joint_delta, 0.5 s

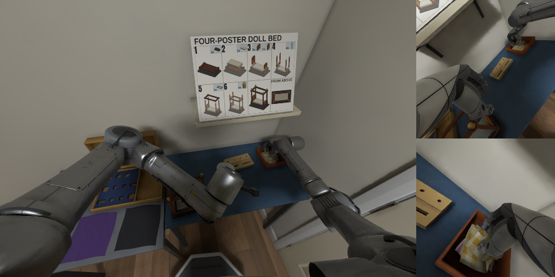R joints 24 33 -13 68 39 -51 -5, 704 -453 44, 0 -2 -100, 99 17 0, 32, tips 15 27 134, 26 76 135, 7 75 135, -11 43 72. L joints 71 17 -96 129 27 -101 116, 415 -104 232, 0 0 -100, -98 20 0, 32, tips 15 -27 134, 25 -75 135, 7 -75 135, -11 -43 72. Torso joints 862. Base. Head -4 45. Camera 137 -8 783, 70 -5 -71, -7 -100 0

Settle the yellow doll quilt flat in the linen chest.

R509494496473504516489485t501509499i500492500m500492499r500500496 L500500500500500500500501t500500500i500501500m500501500r500500500 B500500500
